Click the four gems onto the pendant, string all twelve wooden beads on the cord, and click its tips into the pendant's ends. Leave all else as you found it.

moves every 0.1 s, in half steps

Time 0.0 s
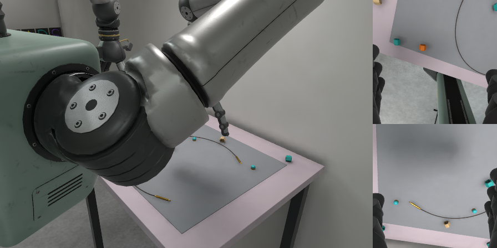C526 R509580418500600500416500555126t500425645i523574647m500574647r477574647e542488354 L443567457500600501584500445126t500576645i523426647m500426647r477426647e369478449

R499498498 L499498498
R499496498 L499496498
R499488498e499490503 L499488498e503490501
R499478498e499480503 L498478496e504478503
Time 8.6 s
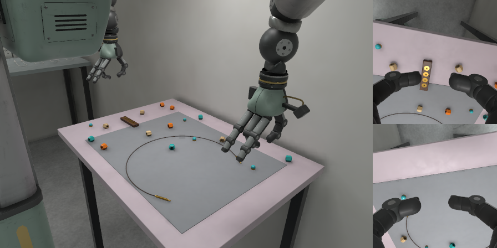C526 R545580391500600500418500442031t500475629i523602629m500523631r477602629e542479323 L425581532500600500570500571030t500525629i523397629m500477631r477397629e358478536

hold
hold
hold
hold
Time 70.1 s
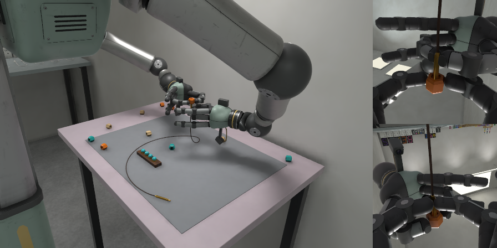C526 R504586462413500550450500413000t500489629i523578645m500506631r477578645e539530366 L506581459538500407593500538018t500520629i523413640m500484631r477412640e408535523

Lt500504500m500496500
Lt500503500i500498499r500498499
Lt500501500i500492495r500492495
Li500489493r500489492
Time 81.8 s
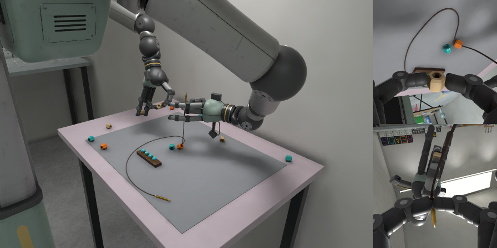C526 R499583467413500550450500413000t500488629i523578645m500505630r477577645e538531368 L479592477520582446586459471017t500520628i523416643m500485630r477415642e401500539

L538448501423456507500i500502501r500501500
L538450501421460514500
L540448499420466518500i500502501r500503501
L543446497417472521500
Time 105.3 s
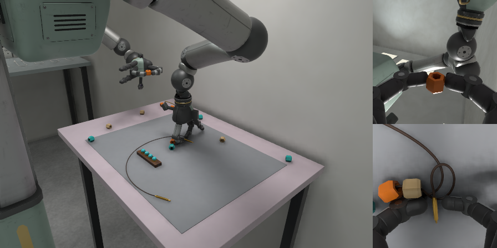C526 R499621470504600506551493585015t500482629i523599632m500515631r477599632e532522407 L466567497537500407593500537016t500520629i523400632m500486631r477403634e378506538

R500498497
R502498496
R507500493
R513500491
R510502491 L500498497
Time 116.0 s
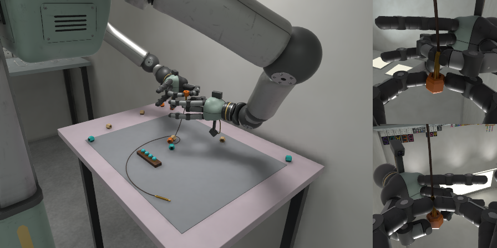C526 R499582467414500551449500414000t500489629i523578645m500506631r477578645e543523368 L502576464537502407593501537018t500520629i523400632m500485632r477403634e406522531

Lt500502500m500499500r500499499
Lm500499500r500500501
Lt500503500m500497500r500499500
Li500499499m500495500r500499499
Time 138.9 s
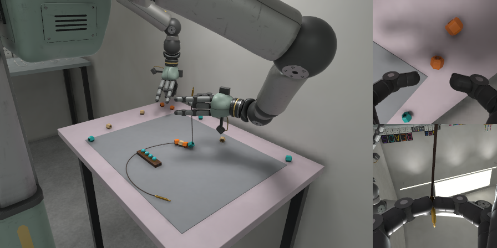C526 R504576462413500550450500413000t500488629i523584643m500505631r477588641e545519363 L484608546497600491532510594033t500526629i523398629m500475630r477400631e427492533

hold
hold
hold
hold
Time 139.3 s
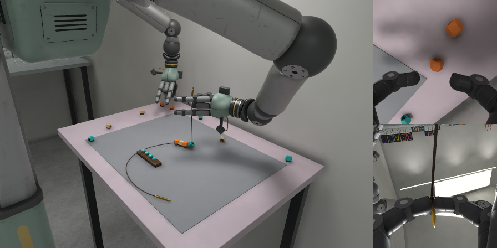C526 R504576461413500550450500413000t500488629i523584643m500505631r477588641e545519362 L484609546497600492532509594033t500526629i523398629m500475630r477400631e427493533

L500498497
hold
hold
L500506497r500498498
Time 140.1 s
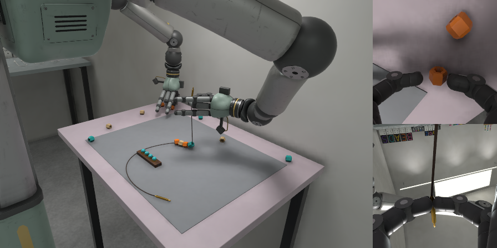C526 R504577461413500550450500413000t500488629i523584643m500505631r477588641e545519362 L486621544496600492539509592025t500522629i523398629m500479630r477400632e432502529

L500512500t500498500m500505500
L496502498t500498500
Lt500498501m500503500
Lt500501500m500502499
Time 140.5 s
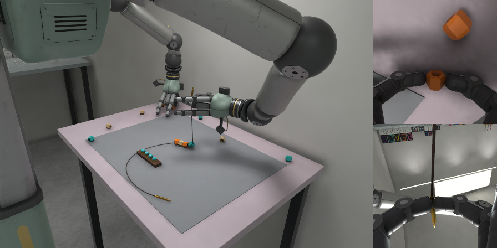C526 R504576461413500550450500413000t500488629i523584643m500505631r477588641e545519362 L486622544497600493540508592019t500520628i523398629m500483631r477400632e432503528

Lt500499499i500503503m500505497r500499499
Lt500497498i500506505m500508496r500503502
Li500506505m500507497r500506504
Lt500496499i500506505m500507497r500506504
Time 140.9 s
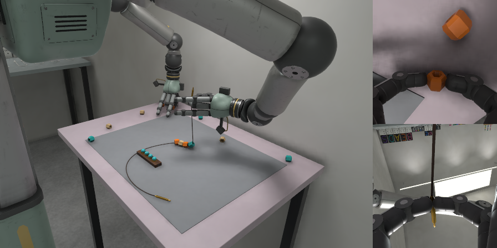C526 R504577461413500550450500413000t500488629i523584643m500505631r477588641e545519362 L486622544497600493540508592018t500520627i523402633m500485630r477406637e432503528

Li500506505r500503502
L496496498i500507505m500507497r500502502
L496484498t500495499i500507505
L499466496500500500500
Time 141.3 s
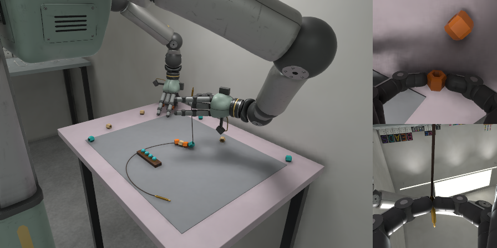C526 R504577461413500550450500413000t500488629i523584643m500505631r477588641e545519362 L486621544497600492540509591017t500520628i523410639m500485630r477410640e432502529

L503432479495502497500i500504503m500508497r500501500
L507406456486506494500
L509410433474514486500i500500499r500503502
L514424414462520478500r500506503
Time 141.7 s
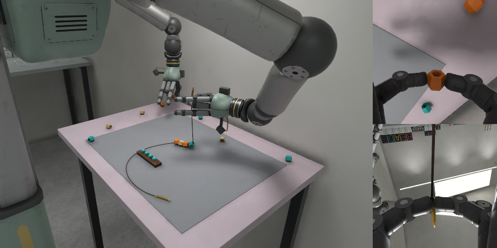C526 R504576461413500550450500413000t500488629i523584643m500505631r477588641e545519362 L488604535502598482545515588017t500520628i523413641m500485630r477412640e424492534

L516432407452524471500
L518434406445528463500
L518436403443528454500r500504502
L518438403442526450500
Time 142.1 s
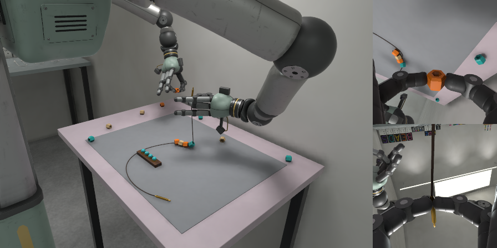C526 R504576461413500550450500413000t500488629i523584643m500505631r477588641e545519362 L492590514519582445567530568017t500520628i523416643m500485630r477418643e412492538

L515438403442524447500
L516440405444522443500
L518440400447516441500
L519440402451512445500
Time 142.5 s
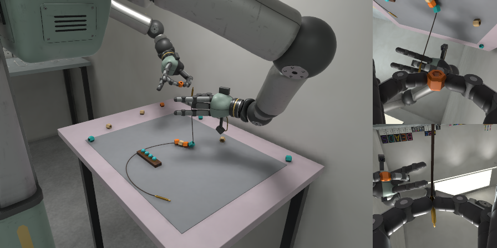C526 R504576461413500550450500413000t500488629i523584643m500505631r477588641e545519362 L497576493533542415587521544017t500520628i523416643m500485630r477421645e403504538

L520440399456508448500
R499498499 L522446399461504454500
L524458401471500467500
L526472404481500479500e518548475
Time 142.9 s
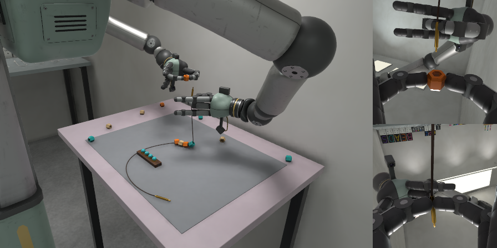C526 R504576461413500550450500413000t500488629i523584643m500505631r477588641e545519362 L502564471537506407593503537017t500520628i523416643m500485630r477421645e401518534

L524486419491498490500e524530481
L522496437e526522484
L510500467
L501500489500500500500
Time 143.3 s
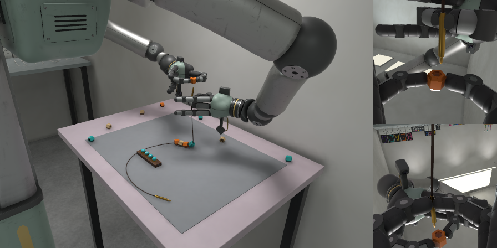C526 R504576461413500550450500413000t500488629i523584643m500505631r477588641e545519363 L507562458538500407593500538017t500520628i523416643m500485630r477421645e405523531

hold
hold
L499498499
L499498499
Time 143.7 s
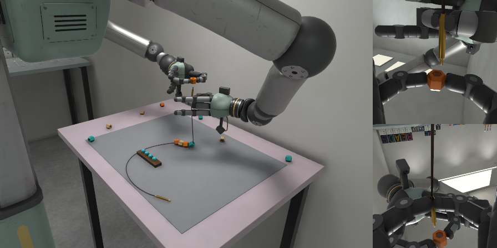C526 R504576461413500550450500413000t500488629i523584643m500505631r477588641e545519363 L507562458537500407593500537017t500520628i523416643m500485630r477421645e405523531

L500500500504500504500
L503502506508500515500
L504504507509500519500
L498510504
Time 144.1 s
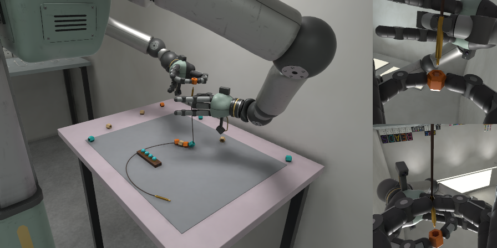C526 R504576461413500550450500413000t500488629i523584643m500505631r477588641e545519363 L508563459537508407592507538017t500520628i523416643m500485630r477421645e406520532

L496518501503500503500
L494526500
L496526498
L496520498
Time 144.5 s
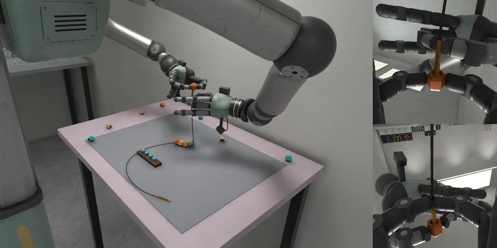C526 R504576461413500550450500413000t500488629i523584643m500505631r477588641e545519363 L507568459537509408592507538017t500520628i523416643m500485630r477421645e407522531

L497514500
hold
L497500500
hold
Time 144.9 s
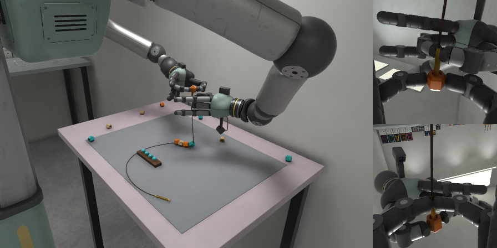C526 R504576461413500550450500413000t500488629i523584643m500505631r477588641e545519363 L507570459537509407592507538017t500520628i523416643m500485630r477421645e407522531

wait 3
L497498500
hold
L497498500
hold
hold
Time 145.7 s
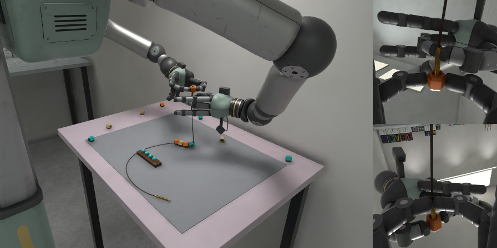C526 R504576461413500550450500413000t500488629i523584643m500505631r477588641e545519363 L507570459537509408592507538017t500520628i523416643m500485630r477421645e407522531

L497500500t500497499i500497498m500504499r500501500
L497502500t500499500i500499500m500501500r500501500
Lt500501500m500500499r500499500
Lm500500499r500499500
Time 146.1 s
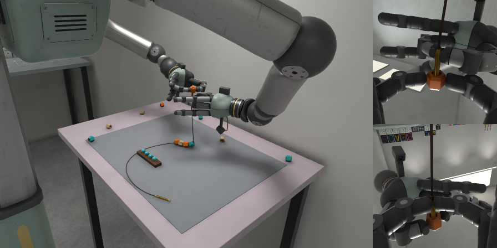C526 R504576461413500550450500413000t500488629i523584643m500505631r477588641e545519363 L507570460537509408592507538019t500521629i523416643m500484631r477420645e407522531

Lt500502499m500499499
Lt500502500i500501501
Lt500503500i500497498m500497500r500496498
Lt500502500
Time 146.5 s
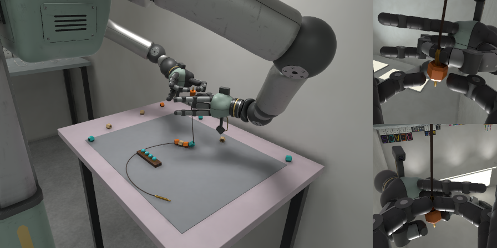C526 R504576461413500550450500413000t500488629i523584643m500505631r477588641e545519363 L507570460537509408592507538023t500523628i523416643m500482630r477419644e407522531

Lt500501500i500492495r500490494
Lt500499500i500487491r500488492
Lt500497501i500482486m500502500r500482487
L496494504t500494501m500505500
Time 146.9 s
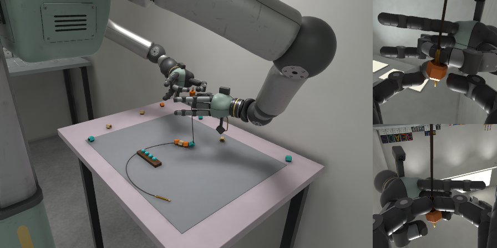C526 R504576461413500550450500413000t500488629i523584643m500505631r477588641e545519363 L507570460537509407592507538023t500522629i523404635m500481630r477403634e407522531

L493492507r500491493
L494494505t500496500m500505500
Lt500497500m500505500
Lt500497500m500505500
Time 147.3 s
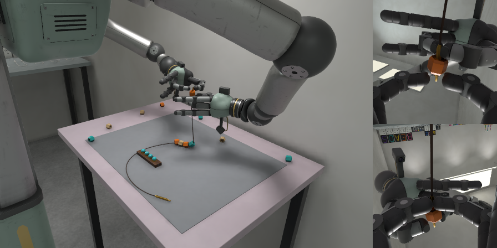C526 R504576461413500550450500413000t500488629i523584643m500505631r477588641e545519363 L506569461537509408592507538012t500517629i523401633m500487631r477397629e406522531

Lt500496500m500505500
Lt500496500m500505500
Lt500496499m500505500
Lt500495499m500505500
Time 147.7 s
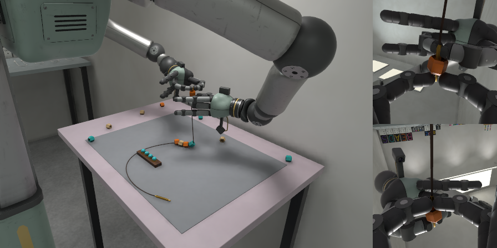C526 R504576461413500550450500413000t500488629i523584643m500505631r477588641e545519363 L506569461537509408592507538002t500513629i523401632m500493631r477397629e406522531

hold
Lt500496500
Lt500500499m500503498
Rt500504498i500504498m500493496r500501500 L499498499t500498498i500498498m500506496r500502502
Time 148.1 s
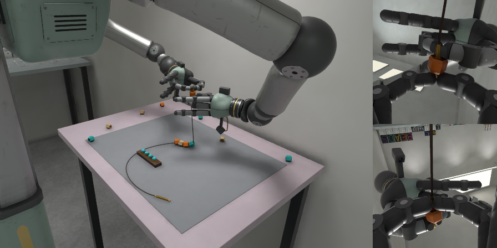C526 R504576461413500550450500413000t500488629i523584643m500505631r477588641e545519363 L506569461537509408592507538000t500512629i523401632m500494631r477397629e406522531

R499496499t500501500i500501499m500498499 L499496499t500496496i500502501m500509494r500506505
R499494499t500499500i500499500m500501500 L499494499i500505504r500507506
Rr500500501 L497494500t500496497i500505504m500507495r500506505
Rt500498500m500502500 Lt500498498i500503502m500505497r500506505
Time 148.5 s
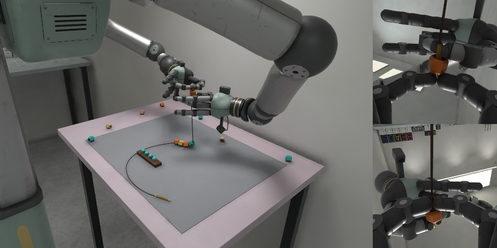C526 R504576461413500550450500413001t500487629i523584643m500506631r477589640e545519362 L506569461537509408592507538000t500512629i523408638m500494631r477404635e406521531

R497498500i500502499m500502500r500499500 Lt500498499i500500499m500504498
Rt500497500i500504498m500505500r500502499 Li500498499r500502501
Rt500494500i500509495m500509500r500506496 Li500501500
Rt500491500i500511492m500511500r500508494 Li500503502r500499499
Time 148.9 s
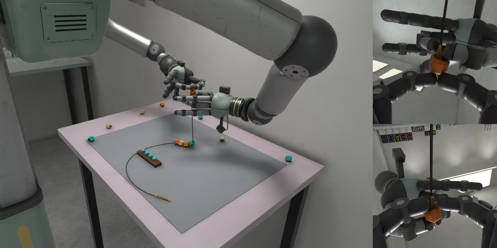C526 R504576462413500550450500413012t500483629i523591639m500512631r477589640e545519362 L506569461537509408592507538000t500512629i523409638m500495631r477408637e406521531

Rt500491500i500511492m500510500r500511491 Li500503502r500502501
Rt500495499r500508494 Li500502501r500504502
Rt500498499i500507494
Ri500507494
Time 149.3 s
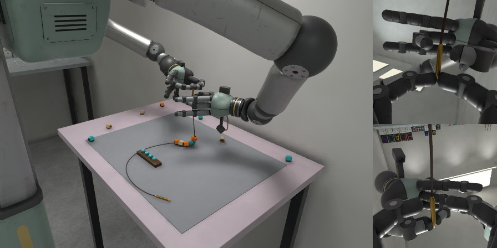C526 R504576461413500550450500413026t500477628i523597634m500520631r477596635e545519362 L506569461537509408592507538000t500512629i523412640m500495631r477411639e406521531

Ri500504497r500504496
Ri500504496r500504496
Rt500501501i500502498
Rt500502501i500502498m500499500r500506495
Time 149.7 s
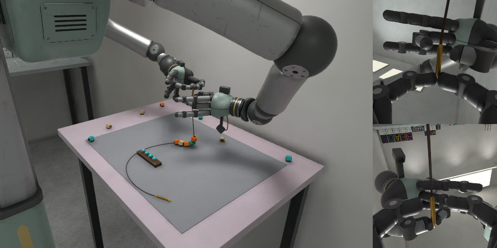C526 R504576461413500550450500413026t500477629i523601630m500520631r477597634e545519362 L506569461537509408592507538000t500512629i523412640m500495631r477411639e406521531

R497496500t500505500m500495500 L496496498499500493500
R499492501t500505500 L493494501497500484500
R500494503t500504500m500495500
R499496501t500503500m500495500 L496498501499500496500
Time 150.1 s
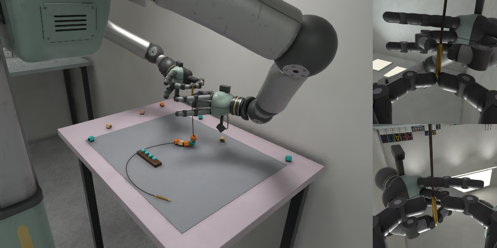C526 R504575462413500550450500413016t500482629i523602629m500515631r477602629e545518362 L505568461537505407593501538000t500512629i523412640m500495631r477411639e405522531

Rt500503500m500495500
Rt500503500m500495500
Rt500504500m500495500
Rt500504500m500495500
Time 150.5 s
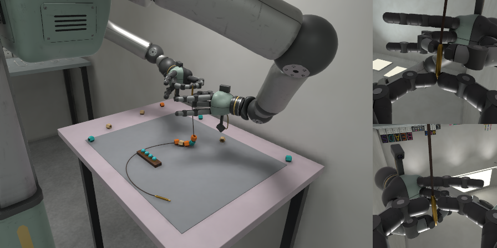C526 R504575462413500550450500413007t500485629i523602629m500509631r477603629e545518362 L505568461537504407593501538000t500512629i523412640m500495631r477411639e405523531

Rt500504500m500495500
Rt500505500m500495500 L499498499
Rt500505500m500497500
Rt500502500m500499500
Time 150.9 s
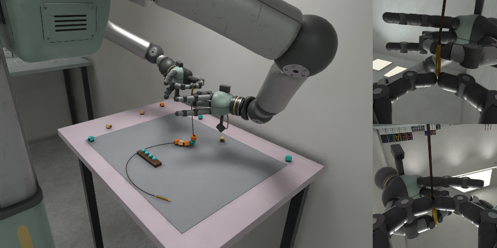C526 R504575462413500550450500413000t500489630i523602629m500506632r477603629e545518362 L505568461537504407593501538000t500512629i523412640m500495631r477411639e405523531

Rt500501498i500499501m500496497
Rt500503497i500495504m500493495r500497503
Rt500504496i500494505m500491494r500493506
Ri500494505r500492506 Lm500503498
